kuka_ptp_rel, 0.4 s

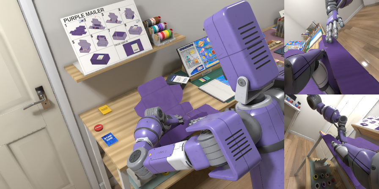R joints 14 22 0 124 63 -62 -47, 391 -112 791, 23 31 -92, 53 76 38, 28, tips 55 104 74, 27 141 100, 4 153 102, -17 146 96. L joints 79 33 -62 91 77 -59 -48, 516 33 797, 16 -1 -99, -2 100 -1, 96, tips 15 37 106, 21 -130 107, 3 -131 108, -12 -131 104. Torso joints 397. Base. Camera -283 614 1736, 72 -40 -56, -55 -83 -12

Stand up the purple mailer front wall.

R: PTP_REL {A1 2.45, A2 0.43, A3 -1.46, A4 -1.05, A5 -2.91, A6 -1.92, A7 2.40}
R: GRIP(28.6)
R: SET_ring({ring_x -1.4, ring_y 1.0, ring_z -3.8})
L: PTP_REL {A1 0.02, A2 -0.03, A3 0.00, A4 -0.07, A5 0.03, A6 -0.01, A7 -0.04}
L: SET_middle({middle_x 0.5, middle_y 1.1, middle_z 0.4})
